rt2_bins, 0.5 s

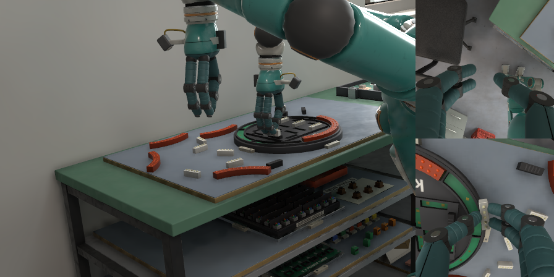R 441 -61 84, 2 7 -100, 29 95 7, 7, tips 0 -12 145, 12 11 147, -12 12 146. L 450 345 239, 1 5 -100, 0 -100 -5, 24, tips 0 21 145, 12 -20 146, -12 -20 146. Base. Camera 85 1278 463, 35 -89 -27, -94 -34 -9

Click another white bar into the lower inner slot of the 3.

0 115 51 124 127 127 92 255 128 128 128 128 128 128 128 128 128 128 128 128 128 128 128 208 128 128 128 128 128 128 128 128 128 128 128 128
